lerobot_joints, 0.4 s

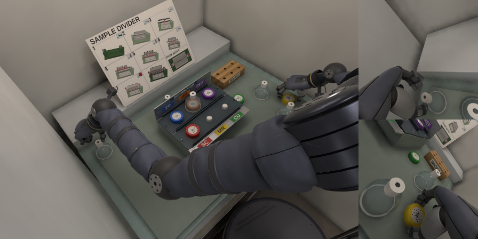R joints -11 12 3 97 30 -53 -43, 432 -260 31, 8 -12 -99, 84 54 0, 50, tips 15 14 124, 24 79 126, 6 79 125, -10 40 62, -21 40 56. L joints 30 32 -9 56 5 -60 49, 603 543 117, 0 0 -100, -61 -79 0, 36, tips 15 -21 124, 24 -72 125, 6 -72 125, -10 -40 66, -21 -39 59. Torso joints 882. Base. Camera 18 456 836, 55 -24 -80, -48 -88 -6
{"right_j1.pos": -10.8, "right_j2.pos": 12.4, "right_j3.pos": 2.7, "right_j4.pos": 97.3, "right_j5.pos": 30.4, "right_j6.pos": -52.8, "right_j7.pos": -42.7, "right_grip.pos": 52, "right_thumb_x.pos": 15.3, "right_thumb_y.pos": 13.9, "right_thumb_z.pos": 124.4, "right_index_x.pos": 23.5, "right_index_y.pos": 78.8, "right_index_z.pos": 125.7, "right_middle_x.pos": 6.2, "right_middle_y.pos": 79.2, "right_middle_z.pos": 125.5, "right_ring_x.pos": -9.9, "right_ring_y.pos": 40.3, "right_ring_z.pos": 62.2, "right_little_x.pos": -20.9, "right_little_y.pos": 40.0, "right_little_z.pos": 55.9, "left_j1.pos": 29.9, "left_j2.pos": 32.2, "left_j3.pos": -8.7, "left_j4.pos": 55.6, "left_j5.pos": 4.8, "left_j6.pos": -59.5, "left_j7.pos": 49.4, "left_grip.pos": 38, "left_thumb_x.pos": 14.7, "left_thumb_y.pos": -20.9, "left_thumb_z.pos": 124.4, "left_index_x.pos": 24.0, "left_index_y.pos": -72.0, "left_index_z.pos": 125.3, "left_middle_x.pos": 6.2, "left_middle_y.pos": -72.5, "left_middle_z.pos": 124.9, "left_ring_x.pos": -10.3, "left_ring_y.pos": -40.2, "left_ring_z.pos": 66.4, "left_little_x.pos": -21.3, "left_little_y.pos": -39.2, "left_little_z.pos": 59.4, "t1.pos": 882.3, "forward.pos": 0.0, "left.pos": 0.0, "turn_left.pos": 0.0}

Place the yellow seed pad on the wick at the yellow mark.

{"right_j1.pos": -10.5, "right_j2.pos": 13.4, "right_j3.pos": 1.8, "right_j4.pos": 105.1, "right_j5.pos": 29.6, "right_j6.pos": -60.0, "right_j7.pos": -39.8, "right_grip.pos": 36, "right_thumb_x.pos": 16.1, "right_thumb_y.pos": 26.2, "right_thumb_z.pos": 123.3, "right_index_x.pos": 22.9, "right_index_y.pos": 72.7, "right_index_z.pos": 125.4, "right_middle_x.pos": 6.2, "right_middle_y.pos": 72.1, "right_middle_z.pos": 124.3, "right_ring_x.pos": -9.9, "right_ring_y.pos": 40.4, "right_ring_z.pos": 58.3, "right_little_x.pos": -20.9, "right_little_y.pos": 40.0, "right_little_z.pos": 53.9, "left_j1.pos": 29.9, "left_j2.pos": 32.2, "left_j3.pos": -8.7, "left_j4.pos": 55.5, "left_j5.pos": 4.8, "left_j6.pos": -59.5, "left_j7.pos": 49.4, "left_grip.pos": 38, "left_thumb_x.pos": 14.8, "left_thumb_y.pos": -20.8, "left_thumb_z.pos": 124.4, "left_index_x.pos": 24.0, "left_index_y.pos": -71.9, "left_index_z.pos": 125.3, "left_middle_x.pos": 6.2, "left_middle_y.pos": -72.5, "left_middle_z.pos": 124.9, "left_ring_x.pos": -10.4, "left_ring_y.pos": -40.2, "left_ring_z.pos": 65.6, "left_little_x.pos": -21.0, "left_little_y.pos": -39.1, "left_little_z.pos": 59.5, "t1.pos": 882.4, "forward.pos": 0.0, "left.pos": 0.0, "turn_left.pos": 0.0}
